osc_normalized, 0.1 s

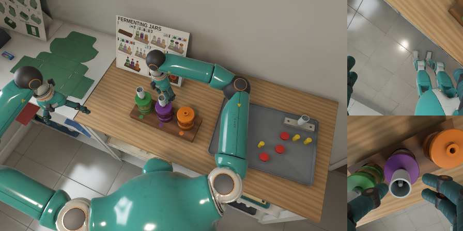R 471 -101 228, 0 -1 -100, -84 -54 1, 44, tips 0 -31 145, 12 30 146, -12 30 146. L 397 273 340, 0 0 -100, 0 -100 0, 126, tips 0 75 145, 12 -74 147, -12 -74 147. Base. Camera -80 -97 1088, 46 -3 -89, -19 -98 -7

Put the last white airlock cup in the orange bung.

[-0.037, -0.128, -0.013, 0.003, 0.005, -0.030, 0.27, 0.000, 0.000, 0.000, 0.000, 0.000, 0.000, 0.000, 0.000, 0.000, 0.000, 0.000, 0.000, 0.000, 0.000, 0.000, -1.00, 0.000, 0.000, 0.000, 0.000, 0.000, 0.000, 0.000, 0.000, 0.000, 0.000, 0.000, 0.000]
